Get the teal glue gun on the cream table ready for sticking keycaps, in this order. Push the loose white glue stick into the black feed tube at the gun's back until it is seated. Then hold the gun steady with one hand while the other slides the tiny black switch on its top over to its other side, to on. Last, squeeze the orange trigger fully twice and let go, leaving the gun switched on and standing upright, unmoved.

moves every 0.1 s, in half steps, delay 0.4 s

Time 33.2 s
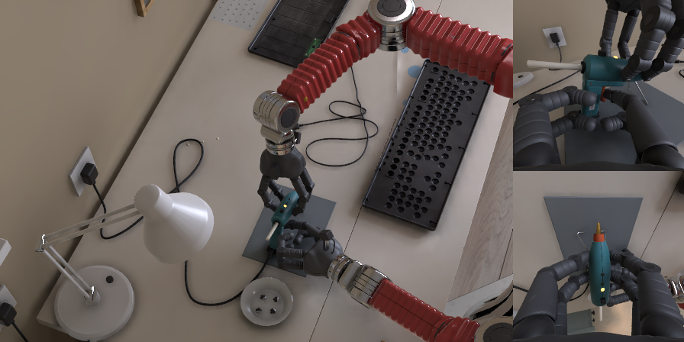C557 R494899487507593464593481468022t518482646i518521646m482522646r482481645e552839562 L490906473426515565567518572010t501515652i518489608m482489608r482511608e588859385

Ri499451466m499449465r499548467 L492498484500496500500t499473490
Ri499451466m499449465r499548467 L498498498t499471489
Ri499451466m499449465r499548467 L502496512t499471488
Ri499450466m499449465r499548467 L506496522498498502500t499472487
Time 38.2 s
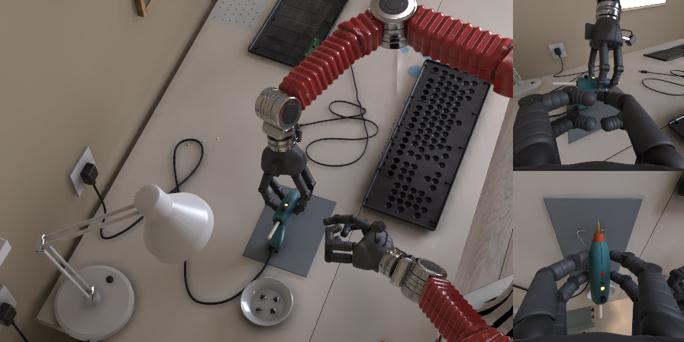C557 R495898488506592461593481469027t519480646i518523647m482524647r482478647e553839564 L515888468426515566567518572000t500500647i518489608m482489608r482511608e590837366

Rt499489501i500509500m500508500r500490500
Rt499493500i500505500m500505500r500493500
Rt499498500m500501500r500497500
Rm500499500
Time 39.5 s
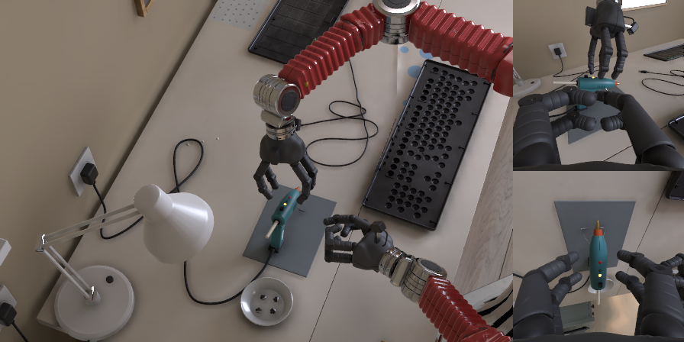C557 R494890491506592461593481469055t518464646i518535646m482535646r482465646e554837565 L515888468426515566567518572000t500500647i518489608m482489608r482511608e590837366

R502480502
hold
hold
hold
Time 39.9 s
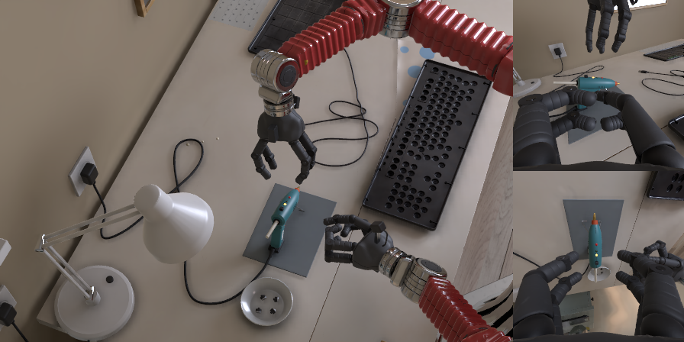C557 R494874493506592461593481469055t518464646i518536646m482535646r482465646e555833566 L515888468426515566567518572000t500500647i518489608m482489608r482511608e590837366

hold
hold
hold
hold
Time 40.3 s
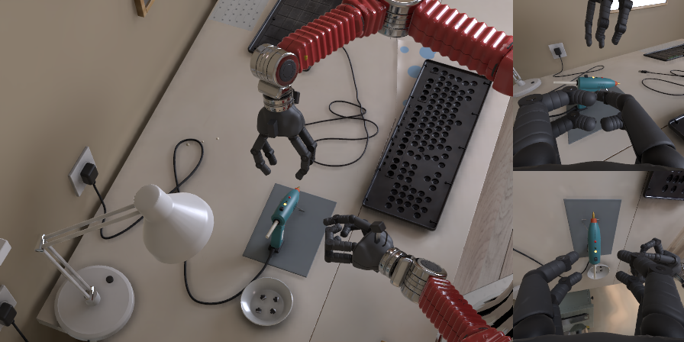C557 R494872494506592461593481469055t518464646i518536646m482535646r482465646e555832566 L515888468426515566567518572000t500500647i518489608m482489608r482511608e590837366

hold
hold
hold
hold
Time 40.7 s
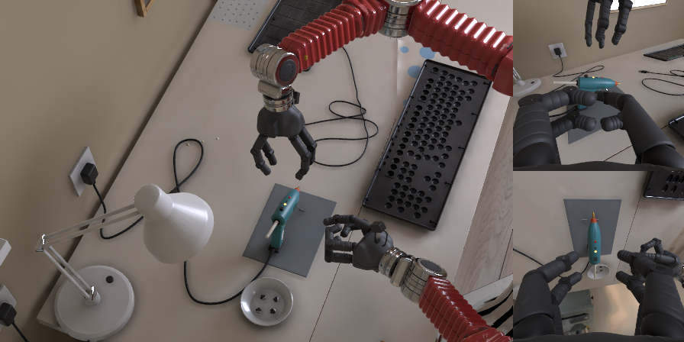C557 R494872494506592461593481469055t518464646i518536646m482535646r482465646e555832566 L515888468426515566567518572000t500500647i518489608m482489608r482511608e590837366

hold
hold
hold
hold
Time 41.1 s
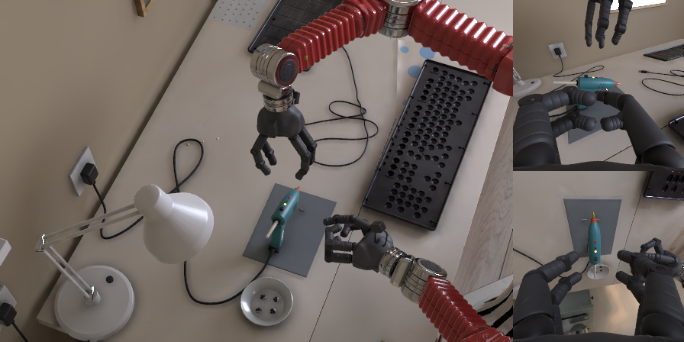C557 R494872494506592461593481469055t518464646i518536646m482535646r482465646e555832566 L515888468426515566567518572000t500500647i518489608m482489608r482511608e590837366

done
